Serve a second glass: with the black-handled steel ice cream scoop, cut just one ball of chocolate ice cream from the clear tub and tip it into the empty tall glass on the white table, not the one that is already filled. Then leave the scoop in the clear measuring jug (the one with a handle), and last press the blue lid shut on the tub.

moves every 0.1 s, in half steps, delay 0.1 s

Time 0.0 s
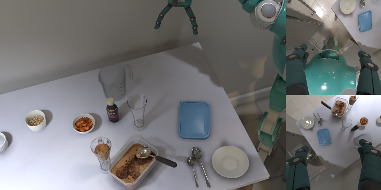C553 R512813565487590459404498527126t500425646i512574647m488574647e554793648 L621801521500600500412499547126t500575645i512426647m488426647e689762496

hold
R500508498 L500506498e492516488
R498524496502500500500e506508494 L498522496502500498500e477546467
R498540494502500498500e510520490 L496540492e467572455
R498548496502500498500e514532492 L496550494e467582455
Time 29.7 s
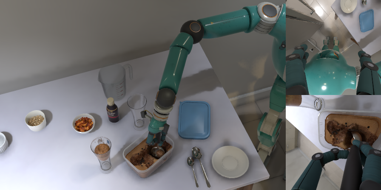C553 R484892481472590466552544573015t500525616i512557646m488557646e528823569 L621806521500600502412499547126t500575645i512426647m488426647e685771490

R502526488508462510500
R500526488508466512500
R498524488506470510500
R494524494502480508500
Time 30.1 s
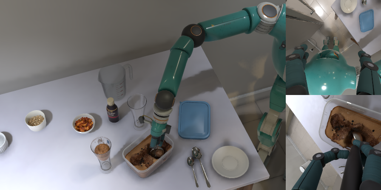C553 R486893478478591465530540587016t500525616i512557645m488558646e529825565 L621806521500600502412499547126t500575645i512426647m488426647e685771490

hold
hold
hold
hold
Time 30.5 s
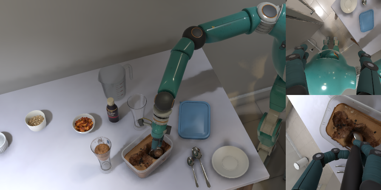C553 R487893477479592465522539590016t500525615i512558645m488558646e529826564 L621806521500600502412499547126t500575645i512426647m488426647e685771490

R490516510492512506500
R488512516486524506500e489480536
R486506518482530504500e489478538
R488502520482534504500
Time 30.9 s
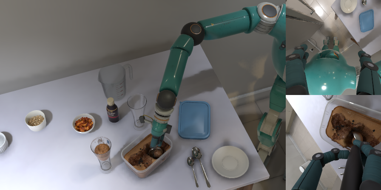C553 R486892478475590464529543586016t500525615i512558645m488558646e528824567 L621806520500600502412500547126t500575645i512426647m488426647e685771490

R492500520482534504500
R499498524482534504500
R509496530480534504500
R517496536478532505500
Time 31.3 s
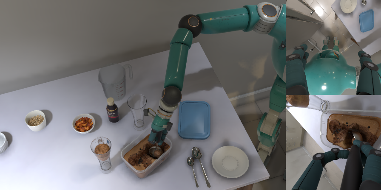C553 R484891483461584461550555568016t500525616i512558645m488558646e527820574 L620806520500600502412500547126t500575645i512426647m488426647e685771490

R527498539480528502500
R535498541486522500500
R543500541492512500500
R547500539
